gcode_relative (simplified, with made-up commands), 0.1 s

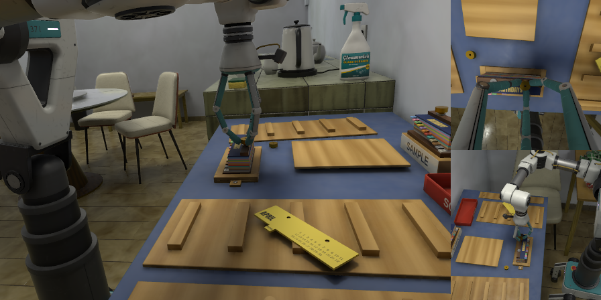R 457 119 878, 0 0 -100, -34 -94 0, 17, tips 0 -17 199, 12 8 198, -12 8 198. Camera 606 -539 1084, -27 91 -32, 96 26 -8

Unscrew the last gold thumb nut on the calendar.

G91 G1 X0.0 Y0.0 Z0.0 A0.1 B0.0 C12.0 S3.5
